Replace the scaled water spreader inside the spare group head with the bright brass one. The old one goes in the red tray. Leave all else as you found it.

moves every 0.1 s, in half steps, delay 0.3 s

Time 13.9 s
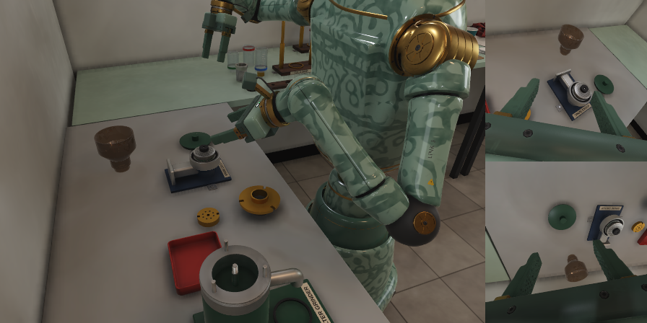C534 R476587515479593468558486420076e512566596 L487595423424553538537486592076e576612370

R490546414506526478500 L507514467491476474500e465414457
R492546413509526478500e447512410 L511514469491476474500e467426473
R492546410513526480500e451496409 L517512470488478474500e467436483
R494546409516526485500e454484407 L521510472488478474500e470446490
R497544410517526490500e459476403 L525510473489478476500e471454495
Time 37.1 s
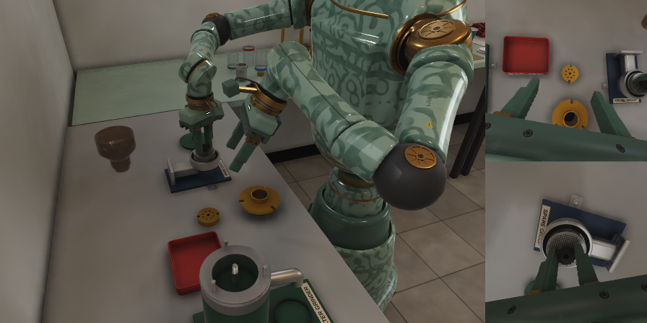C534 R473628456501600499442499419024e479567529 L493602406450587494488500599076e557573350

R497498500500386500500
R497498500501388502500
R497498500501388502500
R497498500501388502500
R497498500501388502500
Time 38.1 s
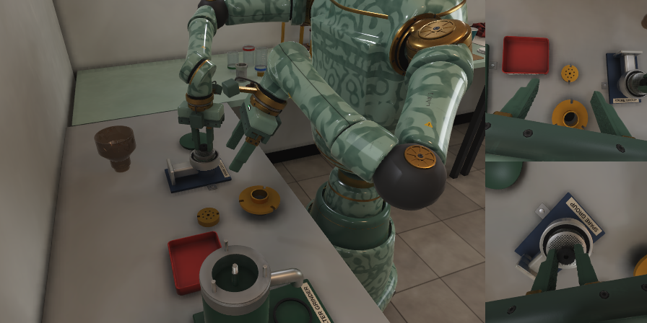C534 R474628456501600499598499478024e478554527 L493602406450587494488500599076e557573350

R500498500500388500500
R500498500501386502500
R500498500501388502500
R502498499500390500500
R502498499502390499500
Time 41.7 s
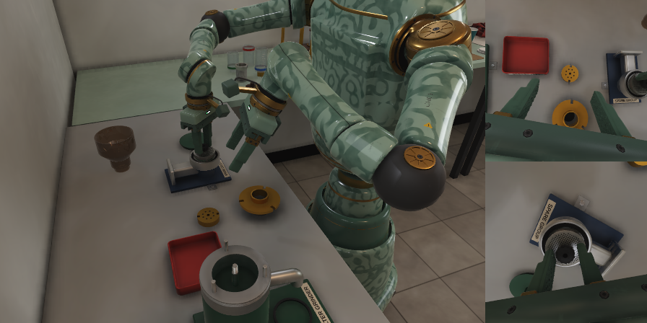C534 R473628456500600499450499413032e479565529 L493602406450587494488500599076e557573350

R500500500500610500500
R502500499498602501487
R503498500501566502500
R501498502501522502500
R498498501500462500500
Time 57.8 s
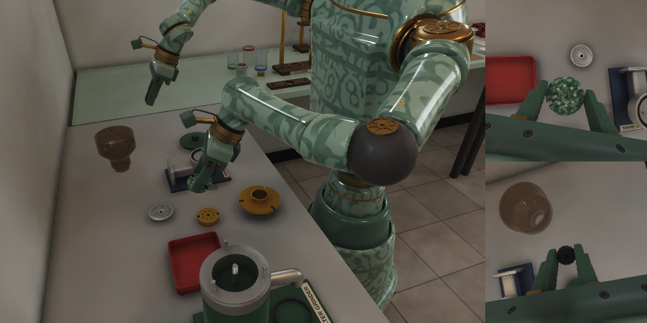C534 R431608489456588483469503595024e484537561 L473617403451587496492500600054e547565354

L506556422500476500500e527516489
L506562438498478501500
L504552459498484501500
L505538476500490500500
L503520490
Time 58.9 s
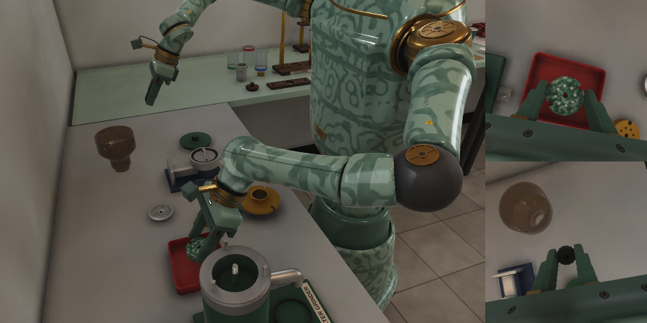C534 R431608490456588483469503595024e484537561 L475635374454587483465500594054e561571348

L501496502
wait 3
L496514501
L493530500
L496534501
L498526501
L498520501
L501516502
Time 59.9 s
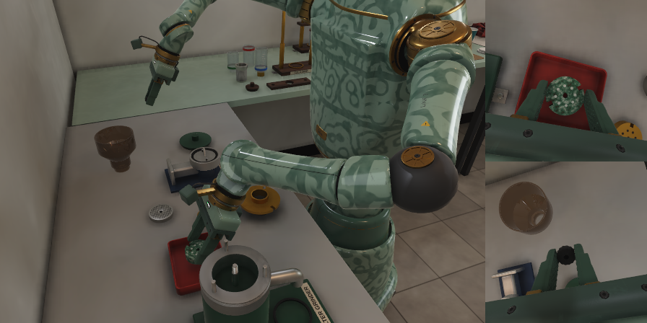C534 R431608490456588483469503595024e484537561 L474639374454587483465500594054e560573349

L503510500
hold
hold
L500498500500500500511
hold
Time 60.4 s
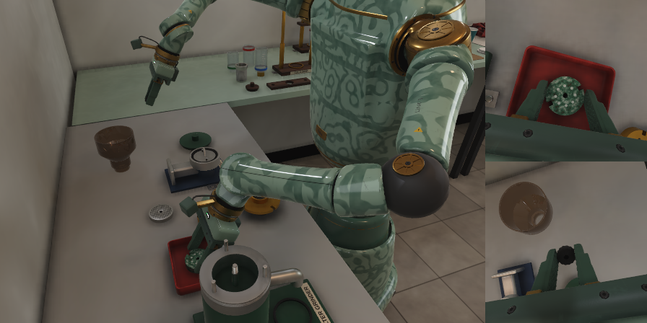C534 R431608489456588483469503595024e484537561 L474645374454587483465500594054e559576350

hold
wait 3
L502492499
L502482499
L500470500
L501464504500498500508
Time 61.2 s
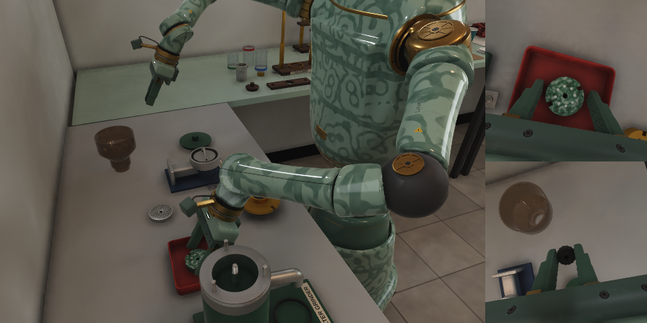C534 R431608490456588483469503595024e484537561 L473645374454587483465500594065e559576350

L503462518500486497500
L507464535502476493500
L507470560504472492500
L509480578504470495500e439482531
L509490588504472495500e429468539
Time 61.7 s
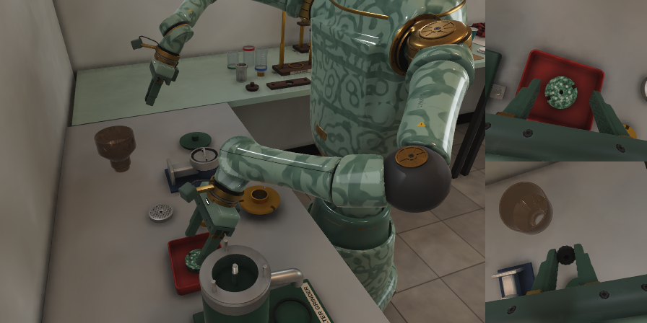C534 R431608489456588483469503595024e484537561 L474636376456588481459500591073e558573349

L509498588504476495500e425462547
L511504587502478493500e427468553
L512510579502476493500e435476557
L509514558504474495500e452484549
L508516537504478495500e466490538
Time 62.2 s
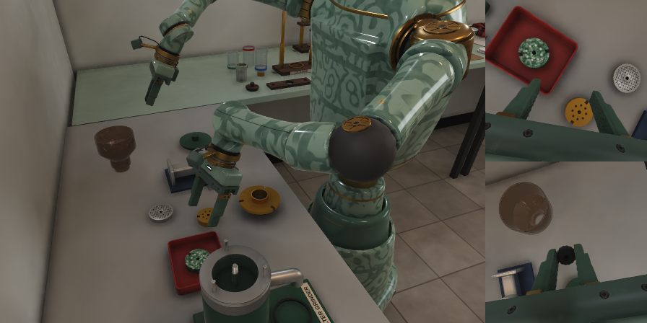C534 R431608490456588483469503595024e484537561 L476633396466591475439499579073e542567358

L505510516502488496500e483496520
L502502506502496499500
hold
hold
L498518497e497502502
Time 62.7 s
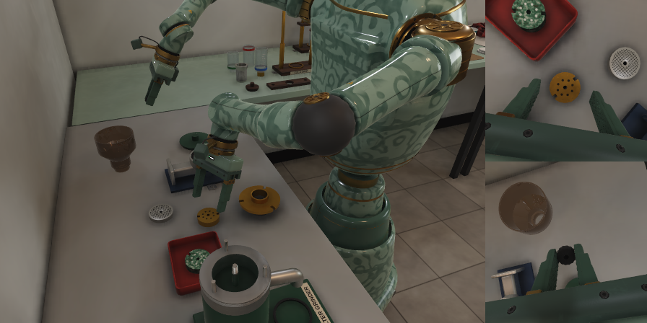C534 R431608490456588483469503595024e484537561 L478636410476593471425501566073e530563370

L492534493e493504508
L491534494e496510508
L495528496e499514506
L500526500
L500520500
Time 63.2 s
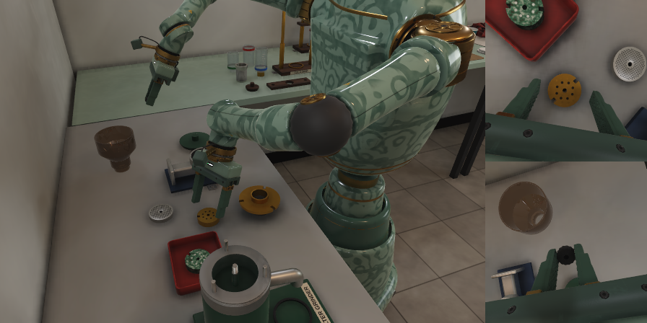C534 R431608490456588483469503595024e484537561 L476641409476593472425500566073e530563371

L500510500
hold
hold
hold
L500498500500500500475
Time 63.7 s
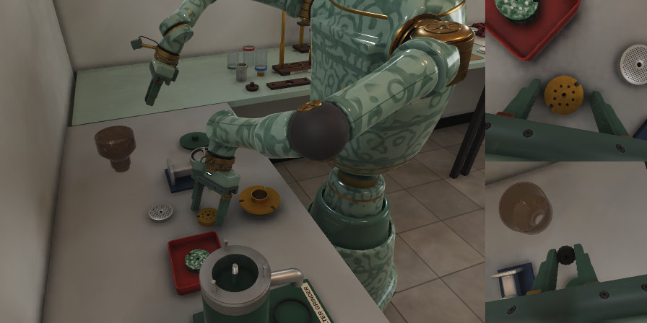C534 R431608490456588483469503595024e484537561 L476646409475593472425500566073e529567372

hold
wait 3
L503498500500500500493
L503498500500500500504
hold
L500498500
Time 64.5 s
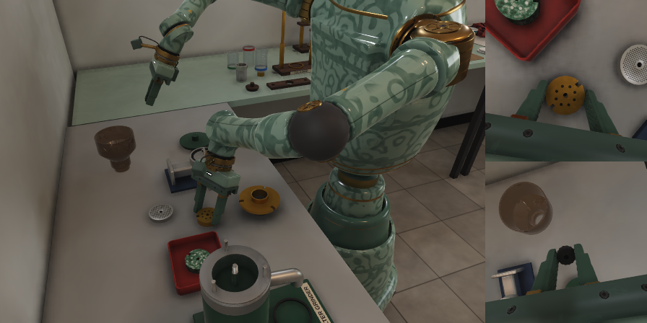C534 R431608490456588483469503595024e484537561 L476646409476593472425500566053e529567372

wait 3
L501488502
L501474502500502500500
L499458508500516500500
L496446518500530500500
L497442522500536500500
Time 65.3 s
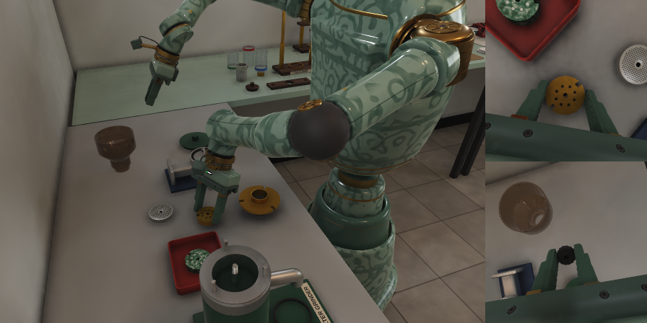C534 R431608489456588483469503595024e484537561 L476645409476593472425500566054e529566372

L497442522500538500500
L497448525500538500500
L495452529501536502500
L495456534501536502500
L495462536500538500500
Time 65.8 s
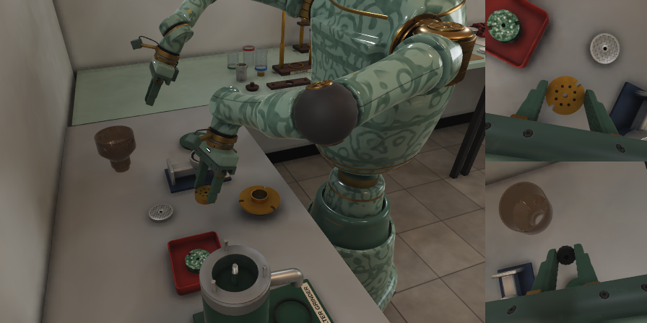C534 R431608490456588483469503595024e484537561 L475632413469593479444500583054e530558369

L496468541500538500500
L497472545502538499500
L496476548500538500500
L495482549500536500500
L494488555501536502500
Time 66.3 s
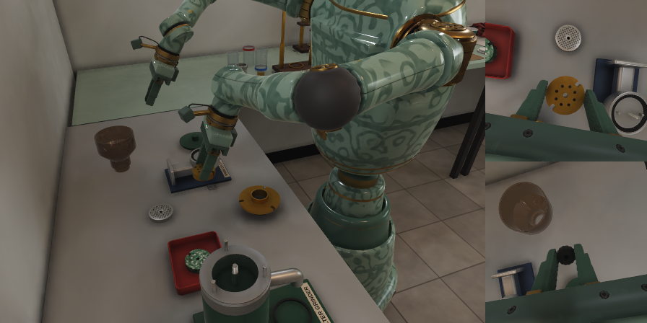C534 R431608490456588483469503595024e484537561 L473621424463593493480500598054e530551369

L495492559501536502500
L494496572500536500500
L493498580500534500500
L494500575500534500500
L497500562503538500500
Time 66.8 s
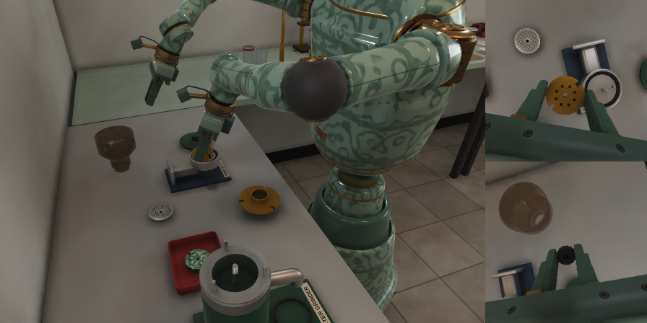C534 R431608489456588483469503595024e484537561 L472618439463593506515500599054e526550374

L500502543503538500500
L501504527501534502500
L501514514500522500500e498504507
L502520509500512500500
L501514504
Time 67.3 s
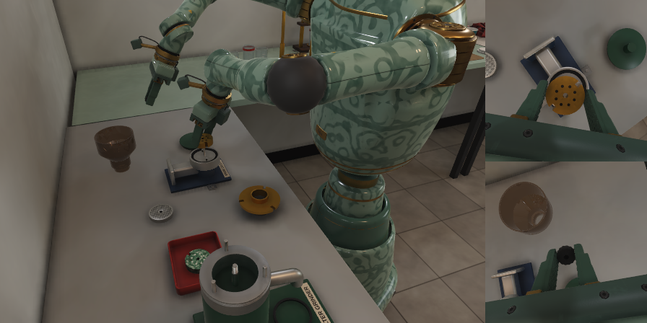C534 R431608489456588483469503595024e484537561 L470619455467593518547500588054e521552383

hold
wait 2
L503498500
L504502502
L504508502
L501510502
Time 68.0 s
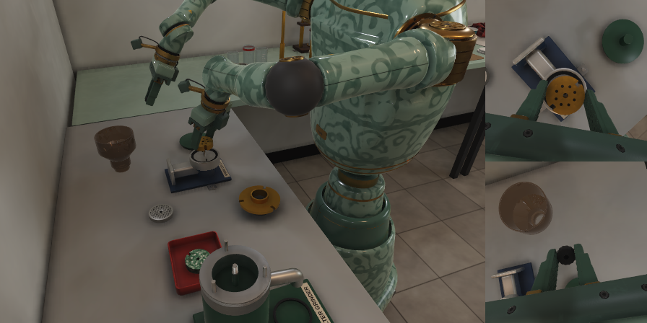C534 R431608490456588483469503595024e484537561 L470622457468593521554500584054e520554384

L500508500
L503508500
L503508500
L501508502
L501508502
